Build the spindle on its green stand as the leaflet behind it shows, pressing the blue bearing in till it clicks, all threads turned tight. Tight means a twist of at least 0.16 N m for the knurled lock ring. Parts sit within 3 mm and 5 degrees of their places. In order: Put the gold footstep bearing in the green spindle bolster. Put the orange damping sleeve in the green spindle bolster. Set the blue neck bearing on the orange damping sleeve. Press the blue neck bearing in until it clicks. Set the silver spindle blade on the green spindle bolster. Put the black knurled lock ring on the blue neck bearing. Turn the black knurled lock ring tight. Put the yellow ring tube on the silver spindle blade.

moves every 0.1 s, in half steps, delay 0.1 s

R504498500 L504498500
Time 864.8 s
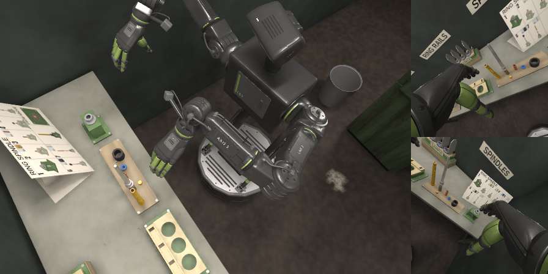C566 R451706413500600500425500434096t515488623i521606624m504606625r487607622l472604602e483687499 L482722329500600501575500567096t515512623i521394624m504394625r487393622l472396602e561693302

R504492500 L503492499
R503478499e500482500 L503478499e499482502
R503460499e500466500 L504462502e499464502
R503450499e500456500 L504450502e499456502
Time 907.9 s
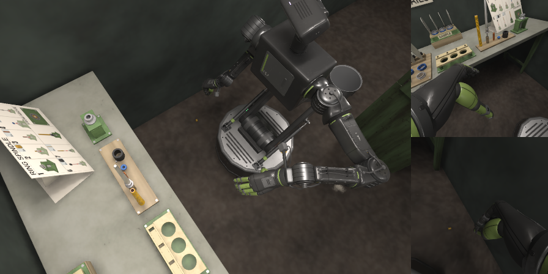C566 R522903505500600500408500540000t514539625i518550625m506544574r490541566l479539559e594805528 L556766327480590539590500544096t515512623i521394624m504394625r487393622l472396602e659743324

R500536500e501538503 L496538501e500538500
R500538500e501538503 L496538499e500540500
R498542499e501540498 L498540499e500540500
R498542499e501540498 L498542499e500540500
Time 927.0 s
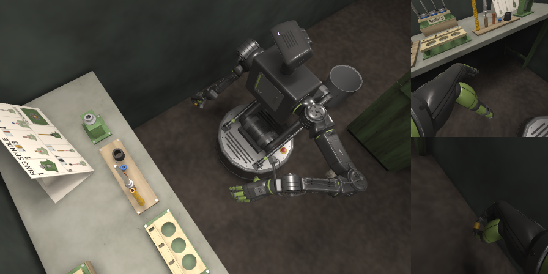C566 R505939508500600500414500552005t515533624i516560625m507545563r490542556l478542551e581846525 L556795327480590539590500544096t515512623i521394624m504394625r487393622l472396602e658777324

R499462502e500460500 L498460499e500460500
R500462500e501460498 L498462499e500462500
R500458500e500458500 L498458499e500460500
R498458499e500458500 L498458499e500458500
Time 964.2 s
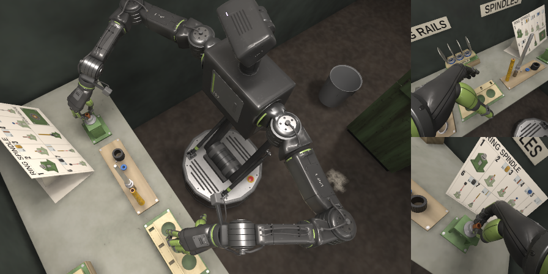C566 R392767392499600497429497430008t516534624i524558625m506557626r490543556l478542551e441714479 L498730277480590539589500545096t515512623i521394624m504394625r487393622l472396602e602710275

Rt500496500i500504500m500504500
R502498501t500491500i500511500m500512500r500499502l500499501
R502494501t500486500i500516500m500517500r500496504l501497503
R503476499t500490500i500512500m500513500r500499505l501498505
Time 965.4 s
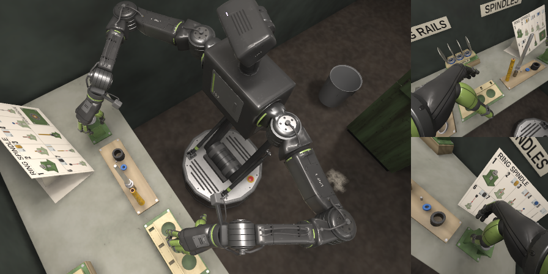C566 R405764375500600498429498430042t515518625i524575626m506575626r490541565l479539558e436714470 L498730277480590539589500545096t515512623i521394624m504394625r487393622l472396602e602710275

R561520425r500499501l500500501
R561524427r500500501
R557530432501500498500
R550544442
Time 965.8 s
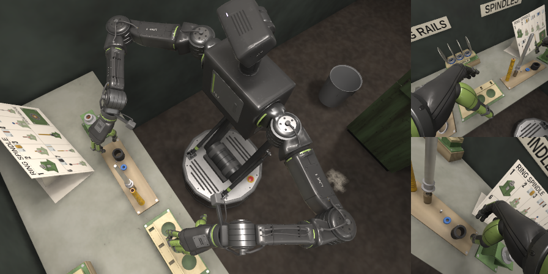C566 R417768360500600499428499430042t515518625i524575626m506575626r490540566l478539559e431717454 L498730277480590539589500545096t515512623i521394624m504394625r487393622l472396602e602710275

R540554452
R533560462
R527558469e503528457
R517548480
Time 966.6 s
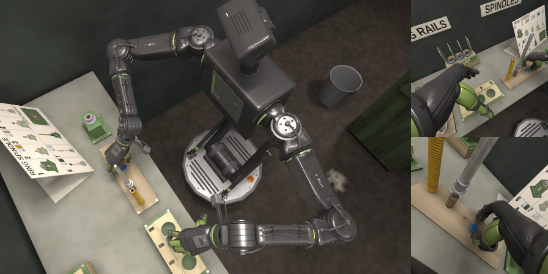C566 R428789345501600500428500430042t515518625i524575626m506575626r490540566l479539560e431728437 L498730277480590539589500545096t515512623i521394624m504394625r487393622l472396602e602710275

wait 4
R499498504
hold
R499498504
hold
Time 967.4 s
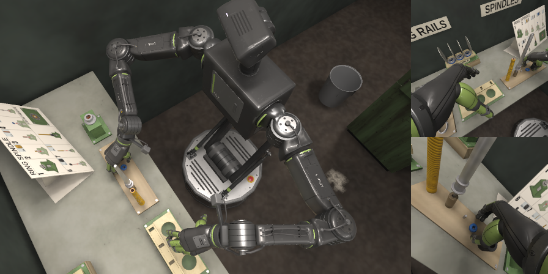C566 R428789345501600499428500430042t515518625i524575626m506575626r490540566l479539560e431728437 L498730277480590539589500545096t515512623i521394624m504394625r487393622l472396602e602710275

hold
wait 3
R502510501502500501500
R502522501
R502526501502498501500
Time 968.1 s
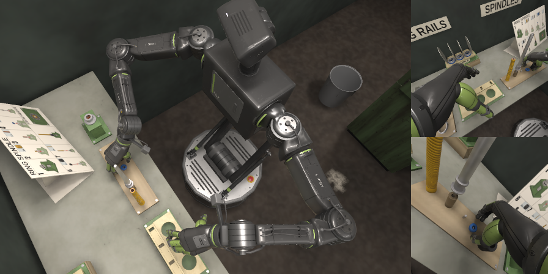C566 R427789345501600500428500430042t515518625i524575626m506575626r490540566l479539560e431728437 L498730277480590539589500545096t515512623i521394624m504394625r487393622l472396602e602710275

R501522503
R501512503
hold
hold
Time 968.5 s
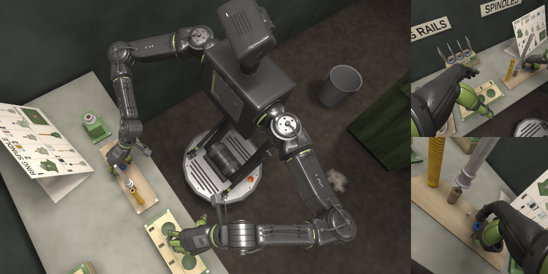C566 R428794345500600501429501430042t515518625i524575626m506575626r490540566l479539560e432731436 L498730277480590539589500545096t515512623i521394624m504394625r487393622l472396602e602710275

Rt500506500i500494500m500494500
hold
Rt500505500i500494500m500494500
Rt500505500i500494500m500494500
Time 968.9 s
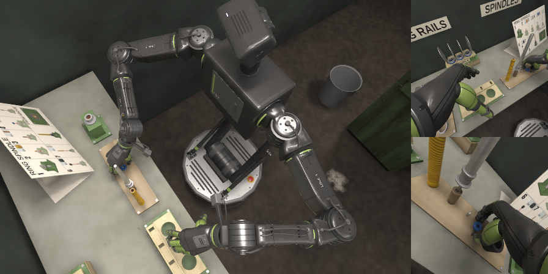C566 R428794345500600501429501430031t515523625i524570626m506570626r490540566l479539560e432731436 L498730277480590539589500545096t515512623i521394624m504394625r487393622l472396602e602710275

Ri500494500m500494500
Rt499505500i500494500m500494500
Rt499505500i500494500m500494500
Rt500500499i500493499m500499499
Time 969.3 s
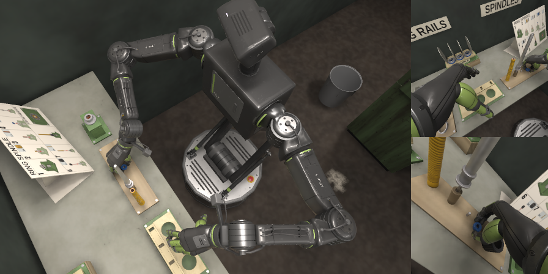C566 R428794345500600501429501430021t515527625i524563626m506564626r490540566l479539560e432731436 L498730277480590539589500545096t515512623i521394624m504394625r487393622l472396602e602710275

Rt501506498i500497499m500497498
Rt501513496i499496498m500494497r500500498l500500498
Rt502519495i498495498m499492497r500500497l501500497
Rt501514497m499494498r500500497
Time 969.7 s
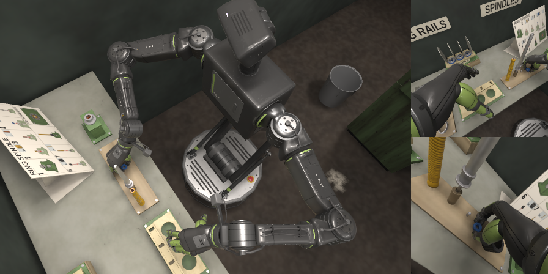C566 R428794345500600501429501430020t515527624i524561626m507563625r490540566l478539559e432731436 L498730277480590539589500545096t515512623i521394624m504394625r487393622l472396602e602710275

R499494504i499494498m500493498r500500497l501501497
R499470504m500493497r500500497
R498442506r500500497l500500498
R489426515r500500497l500500498
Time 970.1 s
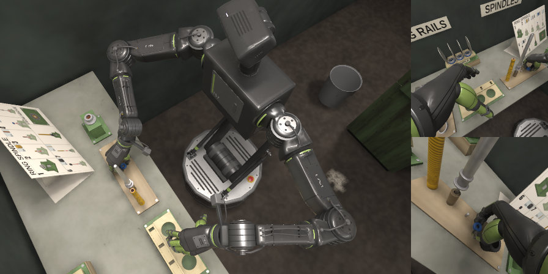C566 R428790345501600501429501430019t515528624i524561625m506562626r490540561l479540555e431730437 L498730277480590539589500545096t515512623i521394624m504394625r487393622l472396602e602710275

R478422531e492452533
R467424546t501515496i499494498r500501497l500501498
R460428554l500501498
R456430560i499493498
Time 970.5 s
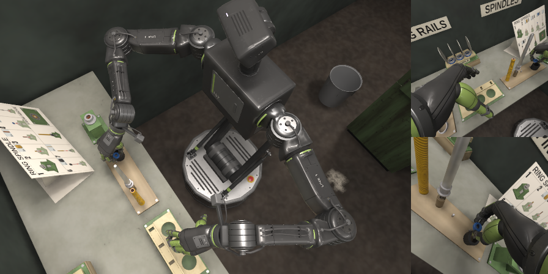C566 R422774353500600501429501430019t515528624i524561625m506562625r490541558l479540552e430721444 L498730277480590539589500545096t515512623i521394624m504394625r487393622l472396602e602710275

R454430561m500493497r499501499l500501499
R454434561t501516496
R451438562m500492497r500501499
R447454569t501516495r500502499
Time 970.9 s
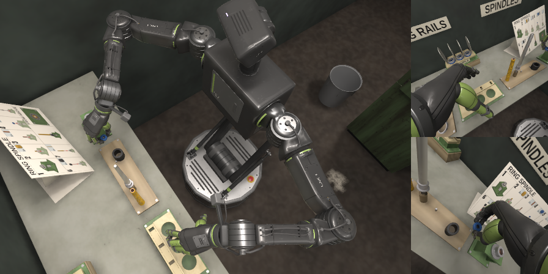C566 R414761364501600500429501430018t515528624i524561625m506562625r490542557l478541551e432714458 L498730277480590539589500545096t515512623i521394624m504394625r487393622l472396602e602710275

R441472574i498492497e521486561
R438490577t501517495e523490560
R439502575
R450516566
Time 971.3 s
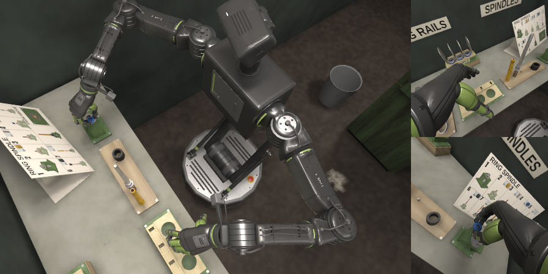C566 R400755382501600500429501430018t515529624i524561625m506563625r490543556l478542551e437711471 L498730277480590539589500545096t515512623i521394624m504394625r487393622l472396602e602710275

R461522551
R478530531
R491532514
R499520504
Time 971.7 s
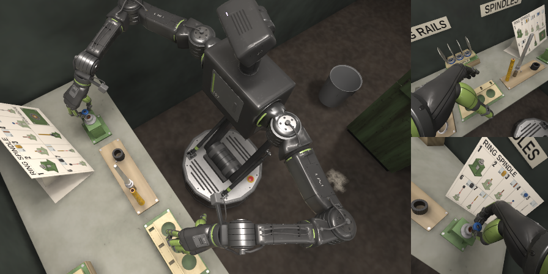C566 R392761391501600500429501430018t515529624i524561625m506563625r490543556l478542551e440712477 L498730277480590539589500545096t515512623i521394624m504394625r487393622l472396602e602710275

R501506503
hold
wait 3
R503498499
hold
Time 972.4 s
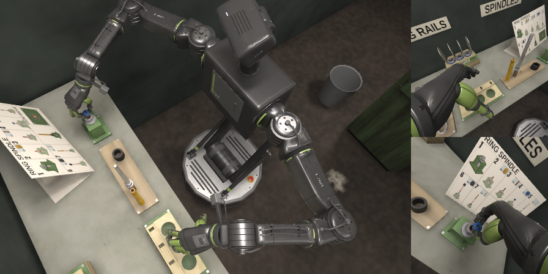C566 R392762392501600500429501430018t515529624i524561625m506563625r490543556l478542551e440713478 L498730277480590539589500545096t515512623i521394624m504394625r487393622l472396602e602710275

hold
R502496501
hold
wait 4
R502506501498500499500
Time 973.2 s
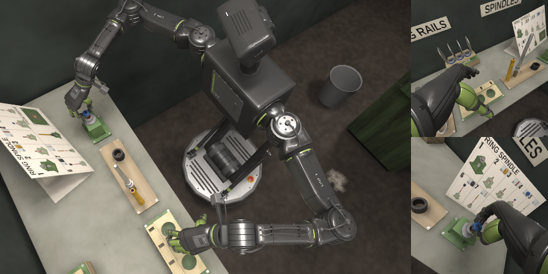C566 R392762391501600500429501430018t515529624i524561625m506563625r490543556l478542551e440713477 L498730277480590539589500545096t515512623i521394624m504394625r487393622l472396602e602710275

R502512501496500499500
R501516503
R501516503498500499500
R501514503
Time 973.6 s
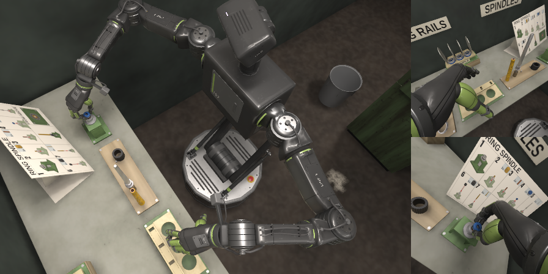C566 R392765391501600499429500430018t515529624i524561625m506563625r490543556l478542551e440714478 L498730277480590539589500545096t515512623i521394624m504394625r487393622l472396602e602710275

R501512503
hold
hold
hold
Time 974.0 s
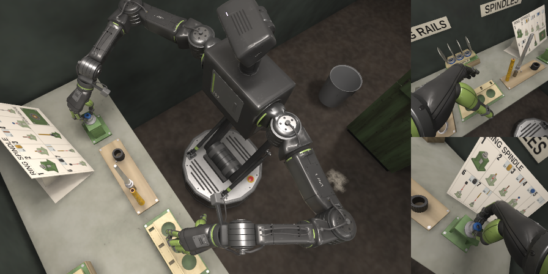C566 R392768391502600498429500430018t515529624i524561625m506563625r490543556l478542551e440715478 L498730277480590539589500545096t515512623i521394624m504394625r487393622l472396602e602710275

Rt501509498i499496499m500495499
R502496501t500499500i500499500m500499500
Rt500498500i500502500m500502500
Rt500496500i500504500m500504500
Rt500495500i500508500m500507500r500499502l500499501
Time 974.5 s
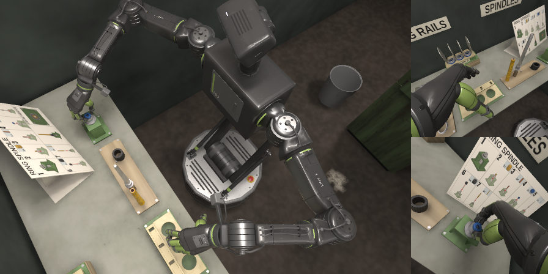C566 R392767391502600498429500430021t515527625i524562626m506563626r490543556l478542551e440714478 L498730277480590539589500545096t515512623i521394624m504394625r487393622l472396602e602710275

R502496501t500497500r500496503l500499504
R500482500t500499500m500503499r500499505l500499503
R497470497501502503500t500501500i500501500r500499503l501499505
R491476489r500501505l500500503
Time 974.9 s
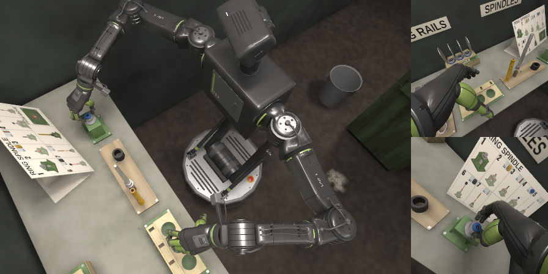C566 R392766391502600498429500430032t515523624i524570626m506570626r490540559l478540554e440714478 L498730277480590539589500545096t515512623i521394624m504394625r487393622l472396602e602710275

R485490483500500500500l500500503
R483500482
R484504484r500500502
R492506491l501500501
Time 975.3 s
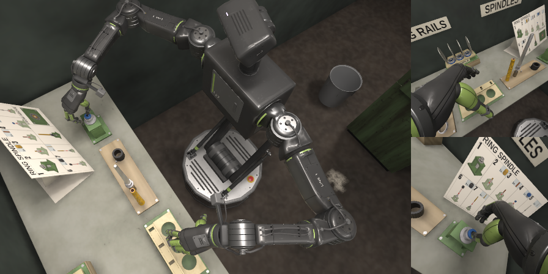C566 R389763388501600499428500430032t515523624i524570626m506570625r490541564l478540558e438714474 L498730277480590539589500545096t515512623i521394624m504394625r487393622l472396602e602710275

R500506500r500499501
R503506503r500499501
R501504503l500499501
R502504501
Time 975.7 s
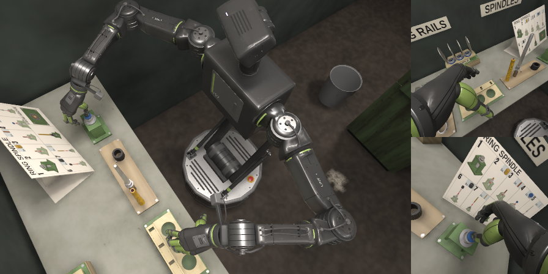C566 R388765387501600498429500430032t515524624i524570626m506570625r490541566l479540559e438715473 L498730277480590539589500545096t515512623i521394624m504394625r487393622l472396602e602710275

R502506501
R502510501
R501516503
R501522503t501500500
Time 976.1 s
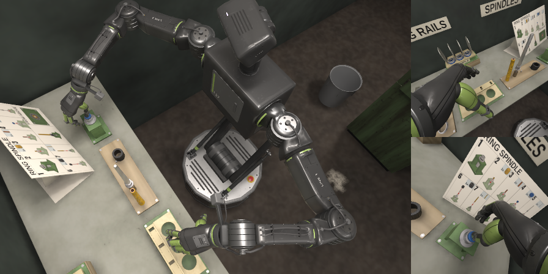C566 R388766387501600498429499430031t514524624i524570626m506570625r490540566l478539560e438715473 L498730277480590539589500545096t515512623i521394624m504394625r487393622l472396602e602710275

R501530503
R501536503e499502497
R501540503t502500501
R501540504t503501501
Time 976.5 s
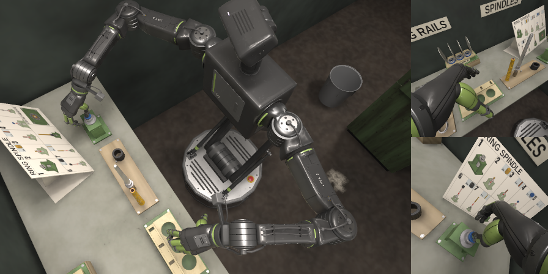C566 R388767387501600498428499430032t513523624i524570626m506570625r490540566l478539560e437715472 L499730277480590539589500545096t515512623i521394624m504394625r487393622l472396602e602710275

Rt504501501
hold
Rt505500502
hold
Rt506500502
R501538504t506499501i500501500m500501500
R501520504
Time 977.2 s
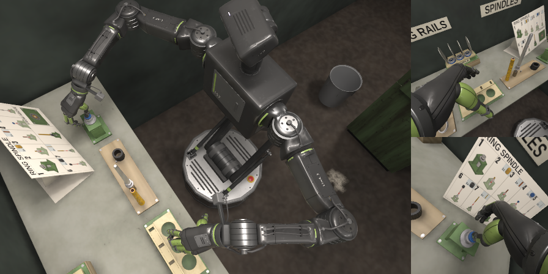C566 R388766387501600498429500430031t513524624i524570626m506570625r490540566l478539560e437714472 L499730277480590539589501545096t515512623i521394624m504394625r487393622l472396602e602710275

R501498504t507498501i500501500
R503484505
R510476507t505496501
R524480518
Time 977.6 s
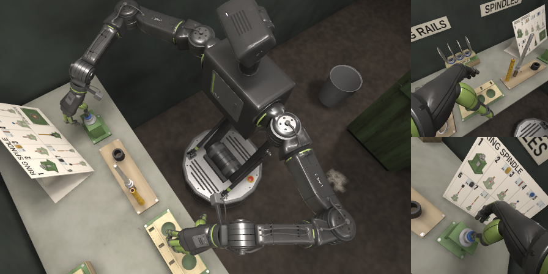C566 R387766387502600499429501430032t516524625i524571626m506571625r490540566l478539560e437714473 L498730277480590539589500545096t515512623i521394624m504394625r487393622l472396602e602710275

R529492528t499499500
R521508521t496501499
R510518509t496501499
R501524504t497501499
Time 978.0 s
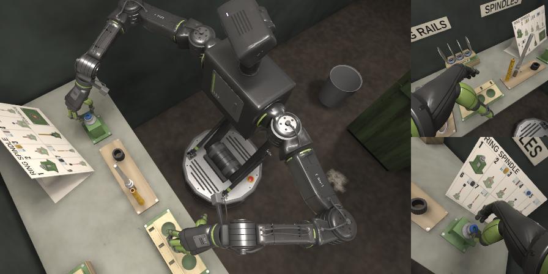C566 R392764391501600498429499430034t518522625i524571626m506571625r490540566l478539560e440714478 L499730277480590539589500545096t515512623i521394624m504394625r487393622l472396602e602710275

R499522502
R502512501t499500500
hold
hold
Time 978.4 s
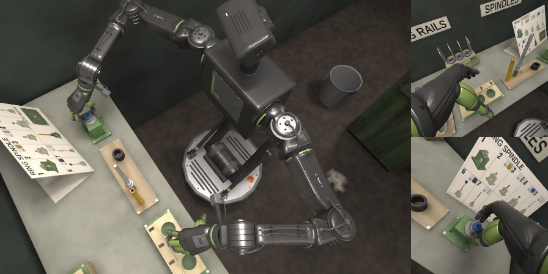C566 R392769391501600498429500430033t515523624i524571626m506571625r490540566l478539560e440715478 L498730277480590539589500545096t515512623i521394624m504394625r487393622l472396602e602710275

Rt500505500i500494500m500496500
hold
Rt500505500i500494500m500496500
Rt500504500i500494500m500495500
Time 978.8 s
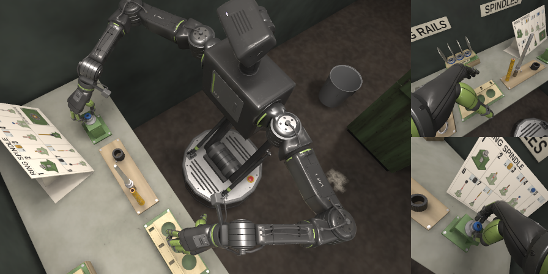C566 R392769392501600499428500430026t515526624i524567626m506568625r490540566l478539560e440715478 L498730277480590539589500545096t515512623i521394624m504394625r487393622l472396602e602710275

Rt500499500i500496500
Ri500500499m500498500
Rt500504499i499498499m500500499r500500499l501500499
Ri499497499m500500499r500500498l501500498
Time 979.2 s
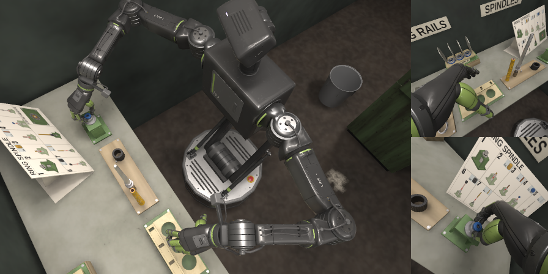C566 R392769391501600498429500430023t515526624i524563626m506565625r490540566l478539560e440715478 L498730277480590539589500545096t515512623i521394624m504394625r487393622l472396602e602710275

hold
R501496503t500503500m500499500r500501498l500501498
R501492503
hold
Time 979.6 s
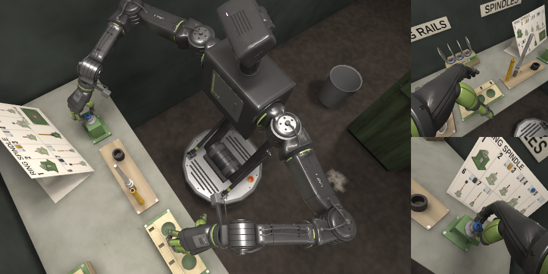C566 R392769392501600499429500430022t515528624i524563625m507566625r490540564l479539557e440715478 L498730277480590539589500545096t515512623i521394624m504394625r487393622l472396602e602710275

Rr500500499
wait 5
R502494501t500501500i500499500m500499500
Rt500501500i500501500m500501500
Rt500498500i500502500m500503500
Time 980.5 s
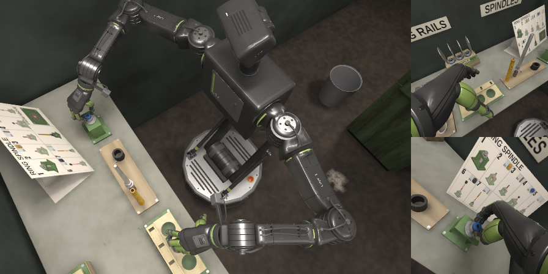C566 R392768392501600499428500430022t515528625i524564626m507566625r490541563l479540557e441715478 L498730277480590539589500545096t515512623i521394624m504394625r487393622l472396602e602710275

R502492501t500496500i500504500m500505500
R503468499t500495500i500504500m500503500
R506442495t500497500i500504500r500500501l500500501
R517432480r500500502
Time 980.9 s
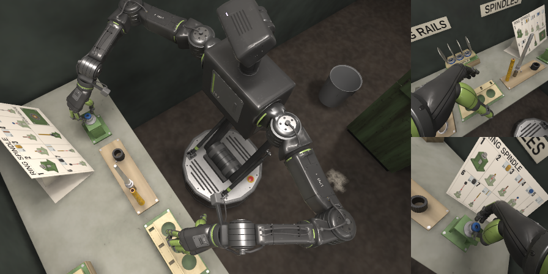C566 R392765391501600498428500430029t515524625i524567626m507570625r490541563l479540557e441714478 L498730277480590539589500545096t515512623i521394624m504394625r487393622l472396602e602710275

R528434463500502500500t500501500l500500502
R541436444r500500502e477478461
R551438432500504500500i500499500m500499500e475476446
R552436426l500499501e474474437
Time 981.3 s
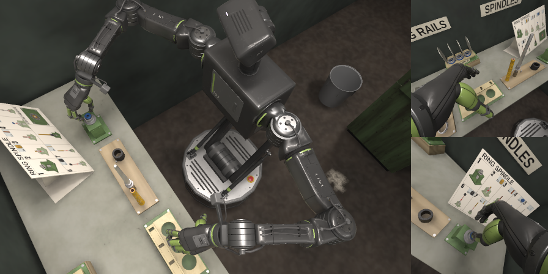C566 R398751384501600498428500431031t515524625i524570626m507570625r490541565l478540558e438710473 L498730277480590539589500545096t515512623i521394624m504394625r487393622l472396602e602710275

R554438427502502501500
R554436429500504500500
R554438429t500501500
R552436428500502500500l501500500
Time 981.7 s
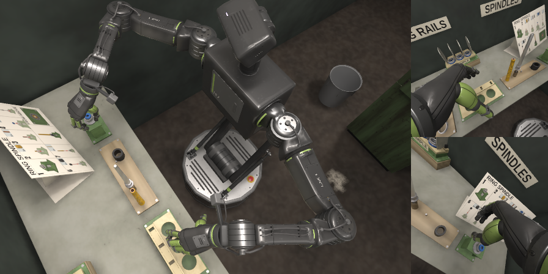C566 R408739369501600499426500432030t515524625i524569626m507569625r490541565l478539559e432705459 L498730277480590539589500545096t515512623i521394624m504394625r487393622l472396602e602710275

R552436428500504500500e493458416
R552436428e500454414
R554438429500502500500t500501500i500499500m500499500e506454414
R554438429500504500500
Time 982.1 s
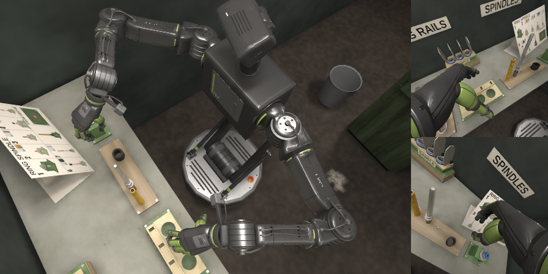C566 R420724351501600499425500434029t515525625i524569626m507569625r490541566l479539559e430696441 L498730277480590539589500545096t515512623i521394624m504394625r487393622l472396602e602710275

R551440430
R548458435
R544478440500502500500
R540506446
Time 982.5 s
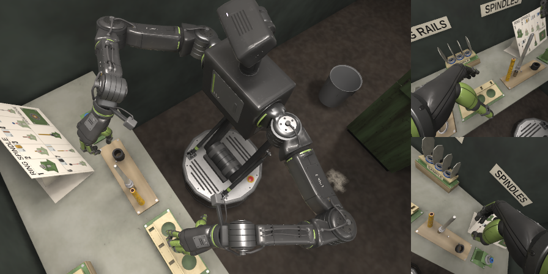C566 R430713336501600499423500436027t515526625i524568626m506568625r490541566l479539559e434687422 L498730277480590539589500545096t515512623i521394624m504394625r487393622l472396602e602710275

R536526451e516502450
R525534468e508510469
R512530487e502510488
R504518499e499508497
